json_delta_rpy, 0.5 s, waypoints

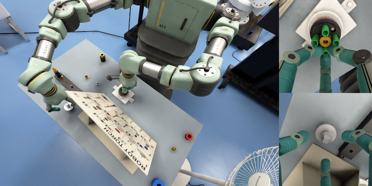R 630 -334 90, 0 0 -100, -97 23 0, 59, tips 0 -38 147, 33 19 146, -33 19 146. L 407 -94 81, 0 0 -100, -50 -87 0, 6, tips 0 13 147, 9 -8 146, -7 -4 144. Base. Camera 719 31 744, -43 -7 -90, -39 91 12

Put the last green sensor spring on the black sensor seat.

{"right": {"position": {"x": 0.0, "y": 0.3, "z": -0.8}, "thumb": {"thumb_x": 0.0, "thumb_y": -0.1, "thumb_z": 0.0}, "index": {"index_x": 0.0, "index_y": 0.1, "index_z": -0.1}, "middle": {"middle_x": 0.5, "middle_y": -0.6, "middle_z": -0.2}}, "left": {"position": {"x": -0.2, "y": -0.4, "z": -4.9}, "rotation": {"roll": 0.0, "pitch": 0.0, "yaw": -0.1}, "grip": 0.00, "thumb": {"thumb_x": 0.0, "thumb_y": -4.8, "thumb_z": -1.8}, "index": {"index_x": -3.0, "index_y": 5.8, "index_z": -2.3}, "middle": {"middle_x": 0.5, "middle_y": 0.2, "middle_z": -0.2}}, "base": {"forward": -0.1, "left": 0.3, "turn_left": 0.0}}
